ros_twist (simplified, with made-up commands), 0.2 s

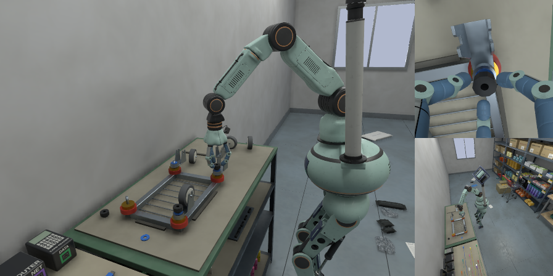R 422 295 113, -1 0 -100, -73 68 0, 37, tips 0 -26 147, 23 13 147, -23 13 147. Base. Camera 18 1272 607, 39 -86 -34, -92 -40 -4

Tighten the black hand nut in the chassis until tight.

twist: {linear: {x: 0.000, y: 0.000, z: 0.000}, angular: {x: 0.00, y: 0.01, z: 2.21}}
gripper: {position: 0.037}
thumb: {thumb_x: 0.000, thumb_y: 0.000, thumb_z: 0.000}
index: {index_x: 0.000, index_y: 0.000, index_z: 0.000}
middle: {middle_x: 0.000, middle_y: 0.000, middle_z: 0.000}
cmd_vel: {linear: {x: 0.000, y: 0.000}, angular: {z: 0.00}}
